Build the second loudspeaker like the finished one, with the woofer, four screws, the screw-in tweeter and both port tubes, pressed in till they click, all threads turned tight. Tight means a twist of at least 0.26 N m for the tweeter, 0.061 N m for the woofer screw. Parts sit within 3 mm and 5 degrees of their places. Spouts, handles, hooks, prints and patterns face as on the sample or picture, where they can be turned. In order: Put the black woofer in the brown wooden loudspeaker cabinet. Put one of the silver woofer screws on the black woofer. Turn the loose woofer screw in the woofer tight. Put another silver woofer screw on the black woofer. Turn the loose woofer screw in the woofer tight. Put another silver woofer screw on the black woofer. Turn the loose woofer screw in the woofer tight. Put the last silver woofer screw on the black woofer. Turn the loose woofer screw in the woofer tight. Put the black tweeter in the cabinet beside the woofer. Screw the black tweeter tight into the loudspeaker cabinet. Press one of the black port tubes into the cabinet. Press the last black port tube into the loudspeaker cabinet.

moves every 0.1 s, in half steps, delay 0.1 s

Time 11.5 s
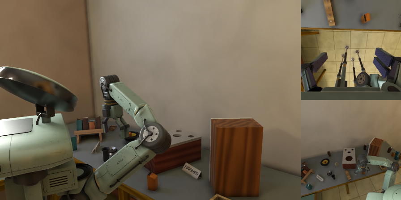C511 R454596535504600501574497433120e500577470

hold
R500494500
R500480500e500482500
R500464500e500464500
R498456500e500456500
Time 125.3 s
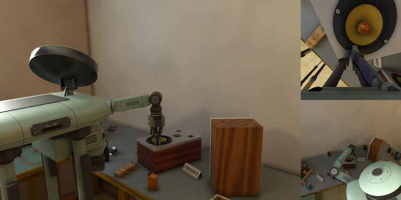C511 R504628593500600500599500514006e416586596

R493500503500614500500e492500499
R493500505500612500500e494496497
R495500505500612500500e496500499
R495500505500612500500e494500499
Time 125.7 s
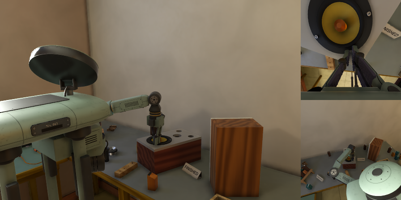C511 R502628593500600500575500434006e415588597

R497500508500614500500e498500500
R499500508500614500500e498496498
R499500508502612500500e504508503
R501500506502614500500e502500500
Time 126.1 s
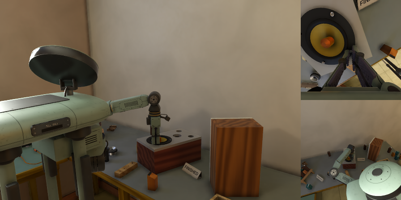C511 R502628595500600499500499400006e414588596

R503500507500612500500e506500501
R503500507500612500500e502494498
R505500505500612500500
R505500505500612500500e506498501
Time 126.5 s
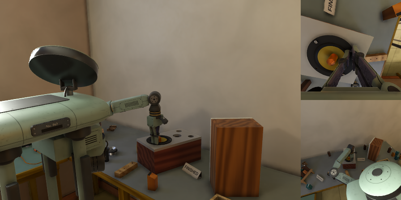C511 R503628596500600500424500436006e415588597

R506500503500616500500e506494499
R506500501502614500500e502492498
R506500499502616500500e506500501
R506500499500614500500e504500501
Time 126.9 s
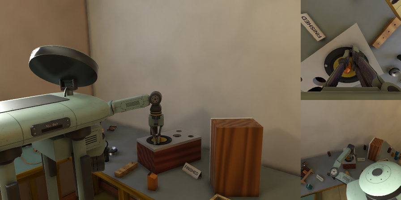C511 R504628596500600500401500515006e416588597

R505502497500614500500e504500501
R505500497500612500500
R503500496500606500510
R502500498500568500507
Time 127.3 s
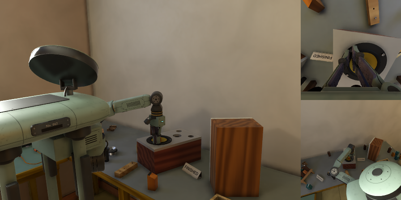C511 R505628595500600500446500584006e418589598

R500500500500522500500
hold
R500500500500492500500
R500500502500452500500e491480492
